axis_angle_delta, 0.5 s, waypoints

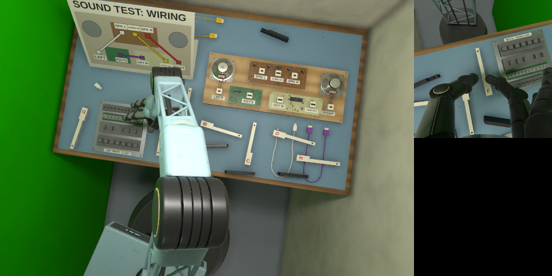R 534 220 109, -43 4 -90, 4 100 2, 13, tips 0 -22 175, 30 123 158, 0 15 176, -30 123 158. Base. Camera 500 14 1205, 6 3 -100, 39 -92 -1

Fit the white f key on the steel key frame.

position: -1.3 0.8 -4.7; rotation: 0.16 -0.46 0.87 16.1; gripper: 2.3; thumb: 0.0 -0.3 0.2; index: 0.0 0.2 -0.1; middle: 0.0 0.8 0.2; ring: 0.0 0.2 -0.1
